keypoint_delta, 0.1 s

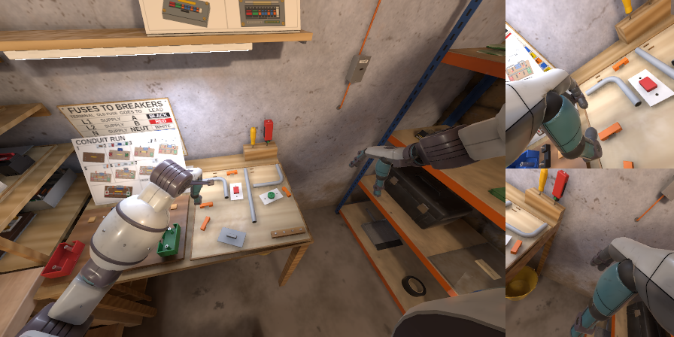R 416 462 421, 0 100 0, -14 0 99, 119, tips 21 -14 152, 30 130 154, 6 130 155. L -222 572 428, 0 100 -1, 16 -1 -99, 26, tips 24 -25 134, 25 -89 135, 8 -54 93. Base. Head -8 45. Camera 1526, 0 71 71, 100 0 0

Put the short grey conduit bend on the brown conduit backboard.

R500500500500500500500500500 L552501522500500498500500507t500500500i499498501m500500501 B500500500
